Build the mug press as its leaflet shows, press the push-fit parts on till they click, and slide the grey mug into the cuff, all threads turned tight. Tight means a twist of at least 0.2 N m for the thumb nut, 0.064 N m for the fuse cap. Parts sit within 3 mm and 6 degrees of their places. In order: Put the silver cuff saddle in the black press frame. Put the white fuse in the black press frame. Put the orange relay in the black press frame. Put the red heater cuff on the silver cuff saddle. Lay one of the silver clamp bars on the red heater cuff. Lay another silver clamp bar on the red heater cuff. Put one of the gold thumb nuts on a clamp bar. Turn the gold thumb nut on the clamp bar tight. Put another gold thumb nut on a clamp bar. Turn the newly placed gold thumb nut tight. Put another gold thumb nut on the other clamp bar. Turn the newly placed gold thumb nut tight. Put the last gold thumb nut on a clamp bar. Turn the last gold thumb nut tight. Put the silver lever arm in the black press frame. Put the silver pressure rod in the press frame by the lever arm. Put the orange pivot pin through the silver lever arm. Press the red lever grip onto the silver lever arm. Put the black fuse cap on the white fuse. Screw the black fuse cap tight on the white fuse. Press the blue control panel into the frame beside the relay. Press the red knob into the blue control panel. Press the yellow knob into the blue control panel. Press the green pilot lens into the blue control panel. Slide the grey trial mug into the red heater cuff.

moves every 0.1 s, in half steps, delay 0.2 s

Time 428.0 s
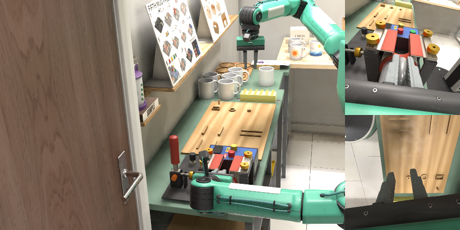C523 R572645696500600501401500514028e640594759 L525677549529525592595500470014e599662472

L514498538
L514498538e495502505
L514496538e495502505
L514496538e495502505
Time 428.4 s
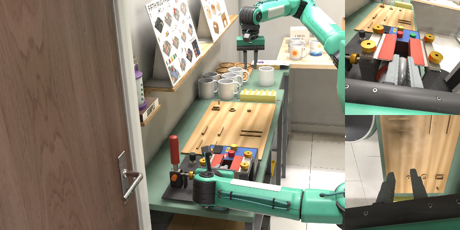C523 R572645696500600501401500514028e640594759 L527677556529525592595500470014e599663473

L514496538
L514496538
L514496538
L512496536
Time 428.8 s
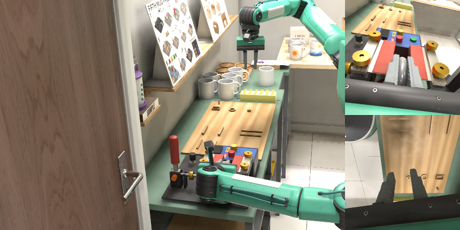C523 R572645696500600501401500514028e640594759 L530677564529525592595500470014e598663473

L512496527
L510496521
L506498512
hold
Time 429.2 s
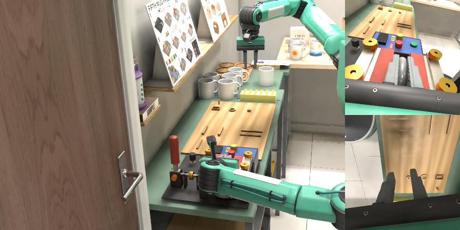C523 R572645696500600501401500514028e640594759 L532677571529525592595500470014e598664475

L500500498
L502498498
hold
L502498500502500500500
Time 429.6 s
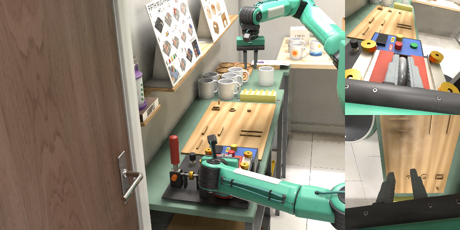C523 R572645696500600501401500514028e640594759 L532678573529525592595500470014e597665475

hold
L502498500500500500510
L502498500500500500509
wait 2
L502498498
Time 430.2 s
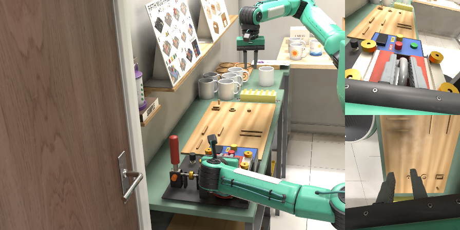C523 R572645696500600501401500514028e640594759 L532678573529525592595500470023e597665475

L500488492
L498476483
L492456470e498476491
L489442459e498468489
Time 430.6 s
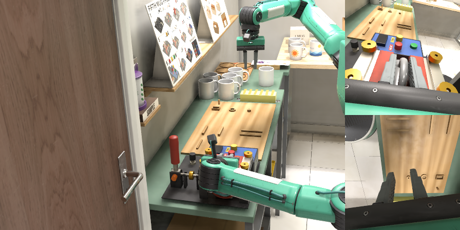C523 R572645696500600501401500514028e640594759 L532676572529525592595500470023e598665475

L488434452e498468489
L488436452e497474493
L490448463e497478495
L495464476
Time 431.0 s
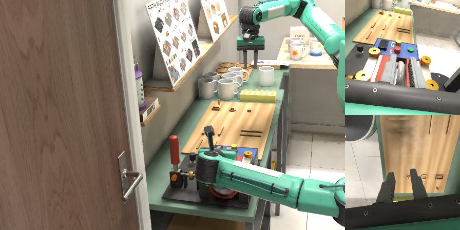C523 R572645696500600501401500514028e640594759 L530665563529525592595500470023e598659472

L498484489
L501494496
hold
hold
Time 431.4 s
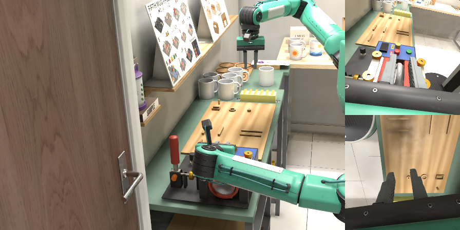C523 R572645696500600501401500514028e640594759 L528659559529525592595500470023e598656471

hold
hold
hold
hold
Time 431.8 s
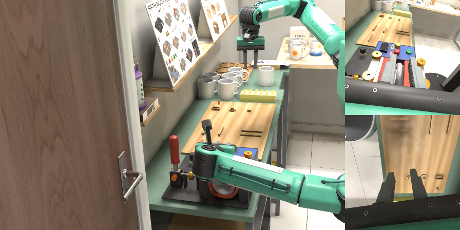C523 R572645696500600501401500514028e640594759 L528659559529525592595500470023e598656471

hold
hold
hold
hold
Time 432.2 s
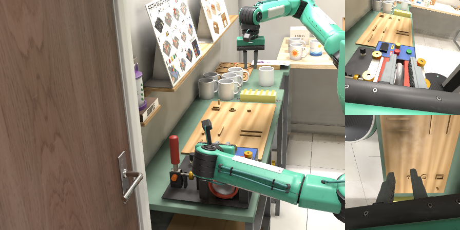C523 R572645696500600501401500514028e640594759 L528659559529525592595500470023e598656471

done
